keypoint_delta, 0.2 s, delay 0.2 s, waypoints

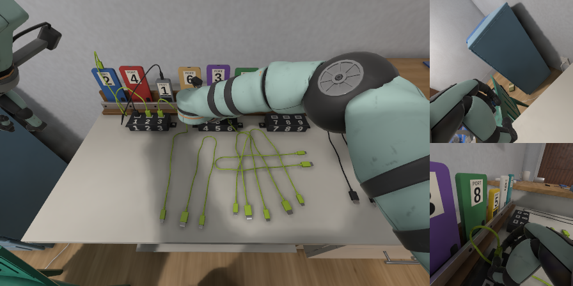R 52 389 446, 2 78 62, 100 -3 0, 6, tips 15 26 91, 15 50 91, 5 38 53. L -324 220 205, 1 100 0, 100 -1 0, 15, tips 14 -20 90, 14 -59 92, 5 -37 62. Base. Head 0 33. Camera 434, 0 77 63, 100 0 0

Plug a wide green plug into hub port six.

R498506500508501500497501500t502518491i504484491m500500500 L500501501500499500500499500t500500500i501499500m500500499 B500499500
